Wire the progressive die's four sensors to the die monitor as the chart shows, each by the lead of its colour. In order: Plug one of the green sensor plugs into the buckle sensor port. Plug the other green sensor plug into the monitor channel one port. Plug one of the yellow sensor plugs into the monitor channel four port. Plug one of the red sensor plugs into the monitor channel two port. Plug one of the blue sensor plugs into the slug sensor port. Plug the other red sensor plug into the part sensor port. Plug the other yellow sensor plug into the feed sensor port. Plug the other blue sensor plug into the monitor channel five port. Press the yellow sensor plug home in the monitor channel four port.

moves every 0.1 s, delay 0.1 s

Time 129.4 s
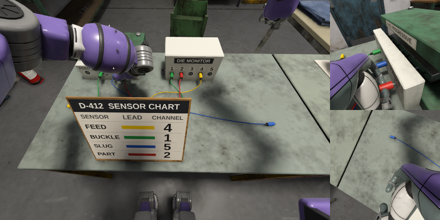C560 R579544360531551580512581443016t517525606i517568608m506543574r490540566e601506279 L456615360501592539600500498002t518465606i518443607m507455562r490457555e432532302 E500559

L502500510500499500500
L502500511
L503499512
L503500512
hold
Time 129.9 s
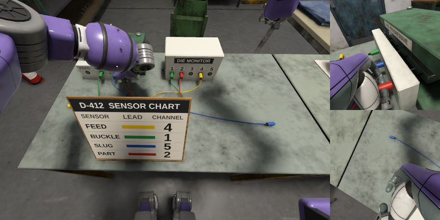C560 R579544360531551580512581443016t517525606i517568608m506543574r490540566e601506279 L456615363501592538600500499002t517465605i518442607m507455562r490457555e434533303 E500559

hold
hold
L501499507500500500500
L501499505
L501500503
L501500501
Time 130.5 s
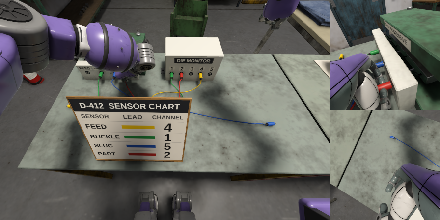C560 R579544360531551580512581443016t517525606i517568608m506543574r490540566e601506279 L456615363500592538600500500001t516465605i518442607m507455562r490457555e434533303 E500559

L500500499
L500500498
hold
Lt502486492i503515491
Lt501490495i502511494m500500499
Lt501491496i502510495
Lt501492497i502509496
